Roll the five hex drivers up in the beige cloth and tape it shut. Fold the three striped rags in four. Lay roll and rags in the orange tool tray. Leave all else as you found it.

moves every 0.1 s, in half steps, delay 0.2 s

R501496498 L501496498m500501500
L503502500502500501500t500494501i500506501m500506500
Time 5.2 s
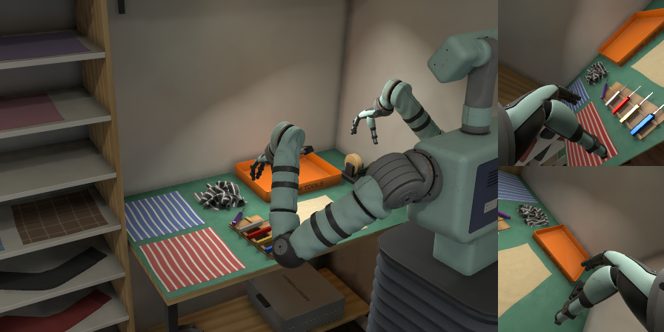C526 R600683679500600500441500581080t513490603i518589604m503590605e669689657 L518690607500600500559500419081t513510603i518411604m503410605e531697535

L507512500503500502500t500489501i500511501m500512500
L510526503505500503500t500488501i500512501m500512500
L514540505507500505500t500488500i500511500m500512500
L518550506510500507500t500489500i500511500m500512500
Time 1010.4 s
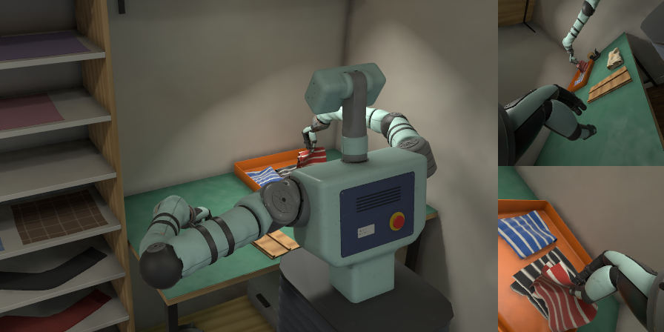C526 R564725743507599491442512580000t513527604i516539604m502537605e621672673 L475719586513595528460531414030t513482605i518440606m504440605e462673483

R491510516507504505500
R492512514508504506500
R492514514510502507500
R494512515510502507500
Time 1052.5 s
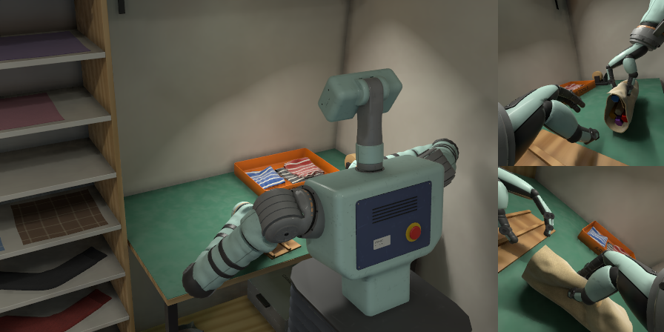C526 R567737649483598493450498586008t512523605i517544606m502543605e658684651 L537737639566571526495538407045t513489605i518432606m503432605e475726540

hold
hold
R500496500499500502500
R498494503
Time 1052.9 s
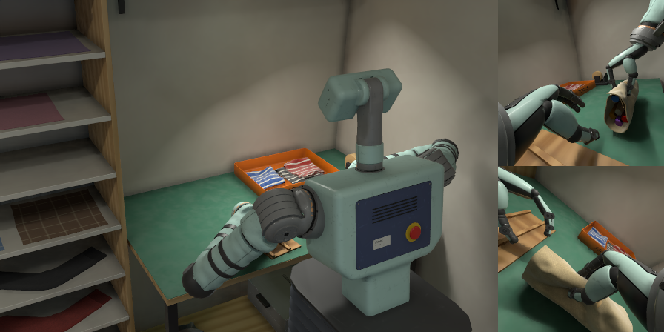C526 R567737649483598493450498586008t512523605i517544606m502543605e658684651 L537737639566571526495538407045t513489605i518432606m503432605e475726540

R498494506498502503500
R497494508497502505500
R497492508497502505500
R498492506497500505500
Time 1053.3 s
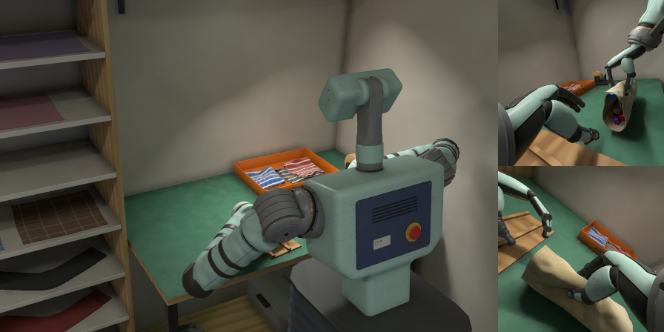C526 R566737650481598491451498587008t512523605i517544606m502543605e659683651 L537737639566571526495538407045t513489605i518432606m503432605e476726540

R498494506497500505500e502490501
R495494507
R496494509499502504500
R496492509498502506500
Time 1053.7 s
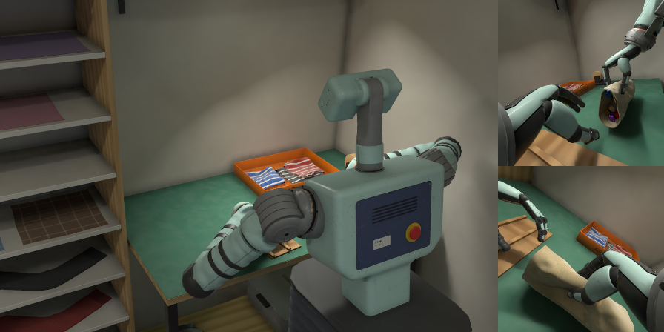C526 R566736652478597489451499587008t512523605i517544606m502543605e660682651 L537738639566571525495538407045t513489605i518432606m503432605e475726540

R496492509497500505500
R494492513498500503500
R491492516
R489490519
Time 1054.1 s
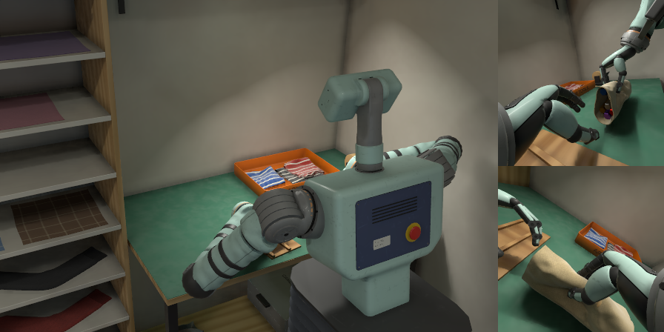C526 R564735655475596487452499587008t512523605i517544606m502543605e660681651 L537737639566571526495538407045t513489605i518432606m503432605e475726540

R489490522
R489490522
R489490522
R488490521
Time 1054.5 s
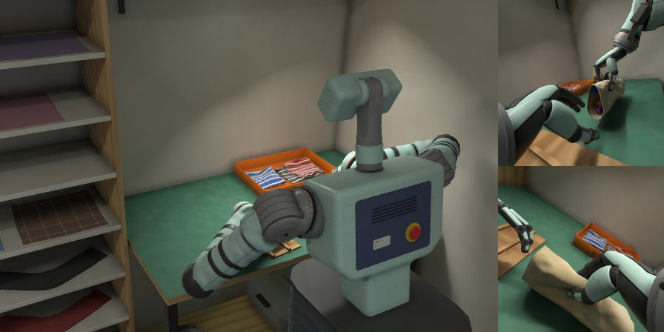C526 R562734660474596487452499588008t512523605i517544606m502543605e658680652 L537738639566571526495538407045t513489605i518432606m503432605e475726540

R488490521
R491490520
R491490520
R491490520
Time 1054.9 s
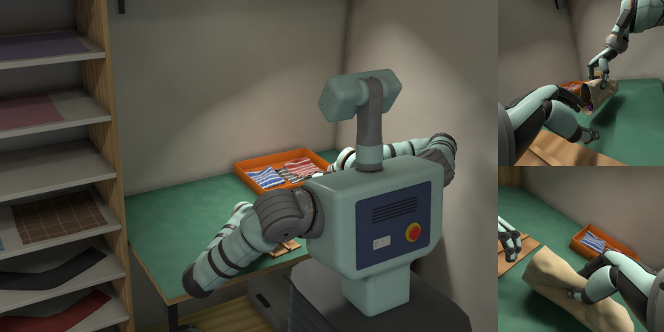C526 R559733665474596487452499587008t512523605i517544606m502543605e656680653 L537738639566571526495538407045t513489605i518432606m503432605e475726540

R491492516
R493492510
R497494505
R499494502
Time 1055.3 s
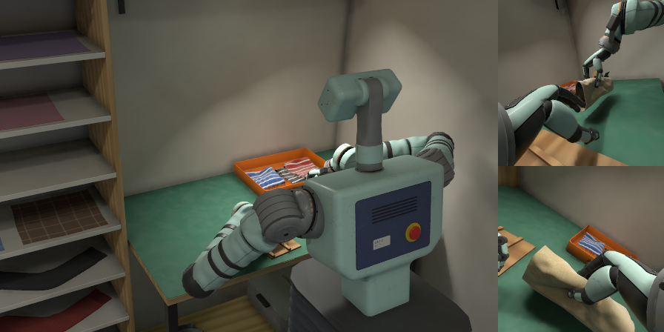C526 R557732669474596487452499588008t512523605i517544606m502543605e654679654 L537738639566571526495538407045t513489605i518432606m503432605e475726540

hold
hold
hold
R500494500
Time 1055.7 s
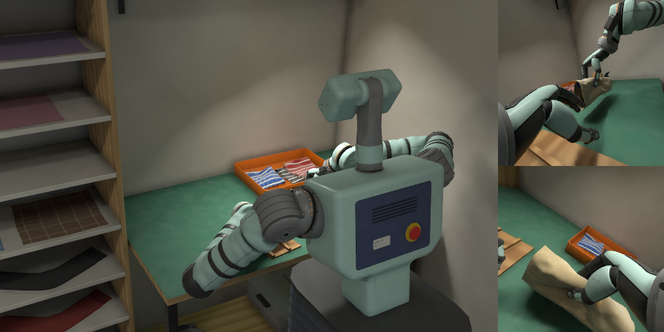C526 R557732670474596487452499588008t512523605i517544606m502543605e654679654 L537737639566571526495538407045t513489605i518432606m503432605e475726540

R497492505
R493488510
R492486514
R491482520
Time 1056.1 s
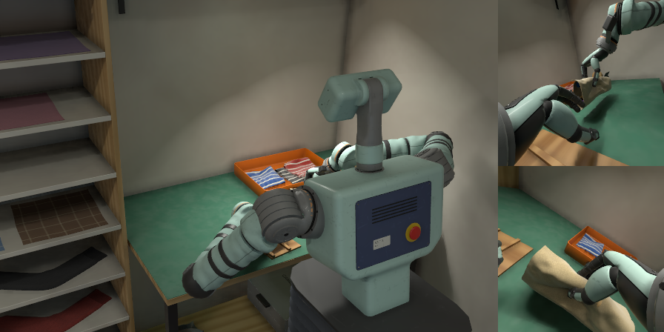C526 R556731671474596487452499588008t512523605i517544606m502543605e653679655 L537737639566571526495538407045t513489605i518432606m503432605e475726540

R489480522
R488480524
R488480524e485488507
R487480522500500503500e485488507
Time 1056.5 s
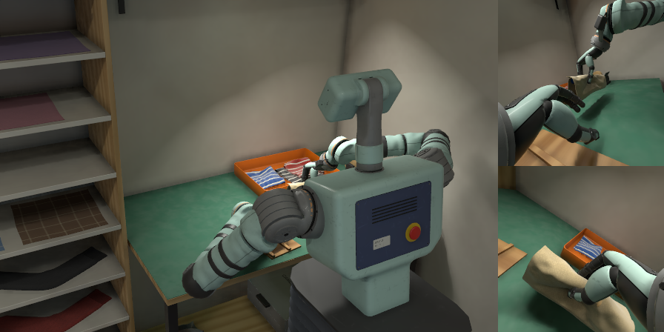C526 R554728677474596487452499587008t512523605i517544606m502543605e651677656 L537738639566571526495538407045t513489605i518432606m503432605e475726540

R487480522
R488480524
R488480524
R488482524
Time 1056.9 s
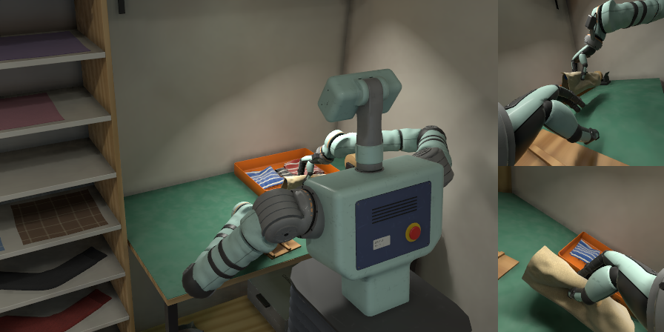C526 R551725682473595487452498587008t512523605i517544606m502543605e648675657 L537738639566571526495538407045t513489605i518432606m503432605e475726540

R487484525
R486488527
R486490527
R488492528
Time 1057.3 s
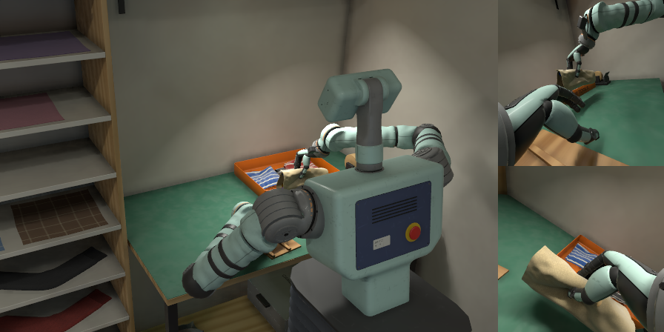C526 R548722688473595487451498587008t512523605i517544606m502543605e645674658 L537737639566571526495538407045t513489605i518432606m503432605e475726540

R486494527
R486494527
R485494528
R486494530
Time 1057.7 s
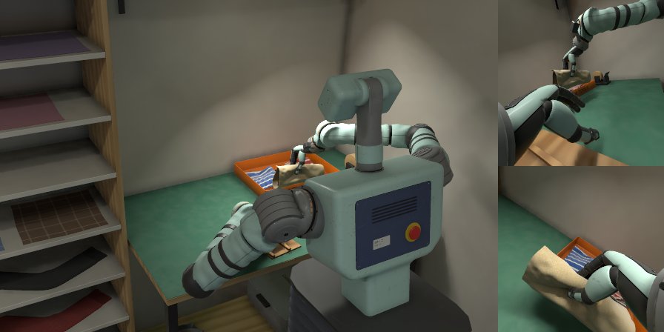C526 R545722695473595487451499587008t512523605i517544606m502543605e639675659 L537738639566571526495538407045t513489605i518432606m503432605e475726540

R488492528
R486494527
R486496527
R487494525
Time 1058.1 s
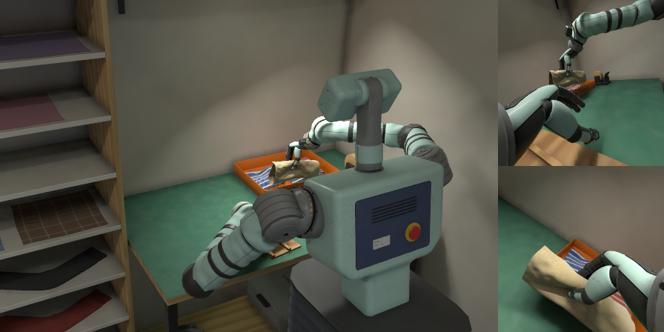C526 R541722702473595487451499587008t512523605i517544606m502543605e634676660 L537737639566571526495538407045t513489605i518432606m503432605e475726540

R489496522
R492498519
R491498516
R491498516
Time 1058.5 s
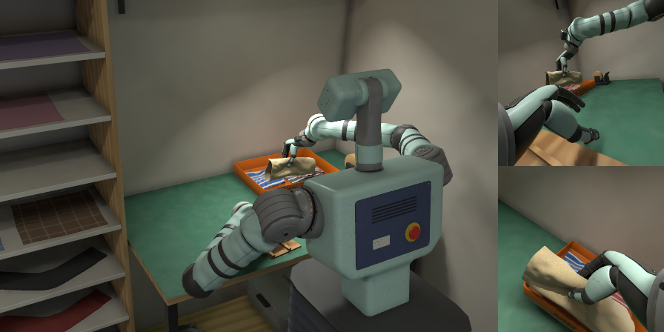C526 R539722708473595487451499587008t512523605i517544606m502542605e629676660 L537738639566571526495538407045t513489605i518432606m503432605e476726540

R491500516
R494498515
R495498511
R495496507
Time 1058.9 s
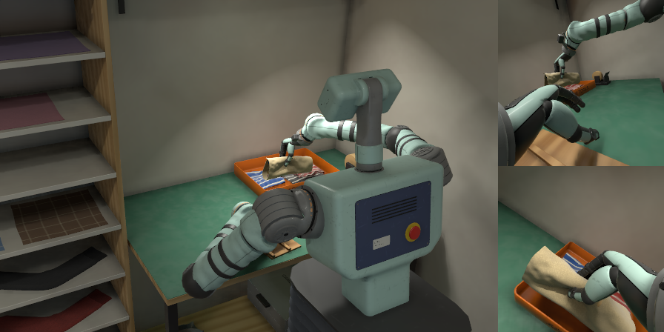C526 R537723712473595487451499587008t512523605i517544606m502542605e625677660 L536738639566571526495538407045t513489605i518432606m503432605e475726540

R498494503
R500494500
hold
hold
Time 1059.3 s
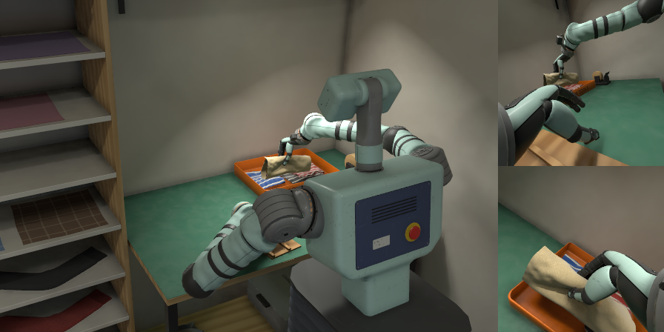C526 R536723714473595487452498587008t512523605i517544606m502542605e623678660 L537738639566571526495538407045t513489605i518432606m503432605e475726540

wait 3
R502494497
hold
hold
R501498498
